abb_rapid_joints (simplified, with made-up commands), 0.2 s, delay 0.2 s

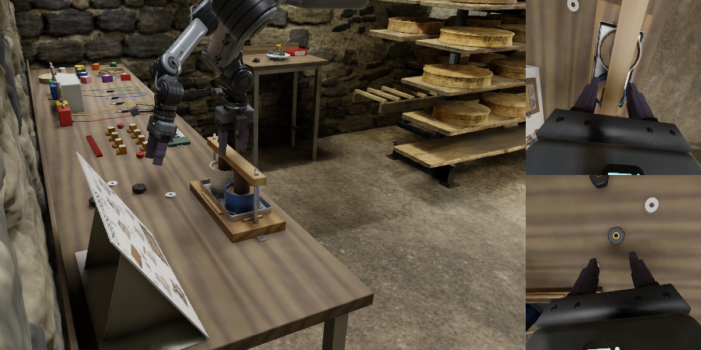R joints 48 20 -88 73 -41 -38 -80, 492 -58 111, 29 11 -95, 36 -93 0, 55. L joints 66 38 -115 119 -51 -35 -94, 272 117 194, 4 -16 -99, -96 -27 0, 50. Torso joints 732. Base. Camera 458 1302 653, -20 -89 -41, -98 22 1
T_ROB_R: MoveAbsJ [47.8,20.3,-87.9,72.9,-41.4,-38.1,-79.9], v10, fine, tool0;
T_ROB_R: g_MoveTo 54.7;
T_ROB_L: MoveAbsJ [66.3,37.7,-115.5,119.4,-50.6,-35.2,-93.8], v10, fine, tool0;
T_ROB_L: g_MoveTo 50.4;
Set_torso [732.2];
Set_base [0.0,0.0,0.0];

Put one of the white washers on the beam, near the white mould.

T_ROB_R: MoveAbsJ [47.0,14.1,-93.5,68.2,-37.7,-34.6,-88.2], v200, fine, tool0;
T_ROB_L: MoveAbsJ [66.9,44.7,-112.8,121.9,-49.9,-35.6,-84.6], v150, fine, tool0;
T_ROB_L: g_MoveTo 53.4;
